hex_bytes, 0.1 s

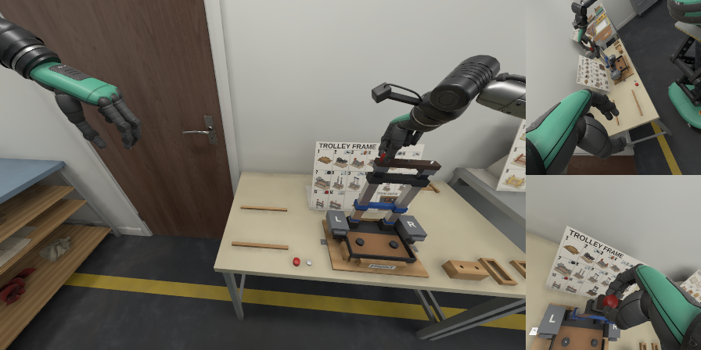R 331 254 404, -1 100 1, 38 0 93, 16, tips 15 31 124, 23 61 125, 7 63 125, -10 43 56, -22 42 51. L -300 163 319, 0 100 0, -100 0 -8, 38, tips 15 -20 125, 24 -73 125, 7 -74 126, -10 -40 66, -21 -39 60. Base. Head 5 35. Camera 1375, 0 62 78, 100 1 0

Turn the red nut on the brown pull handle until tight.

800800800800800800CDD7F97F28037F880E80180181680180080080080080080080080080080080080099D800800800800800800800800800800800800800800800800800800800800
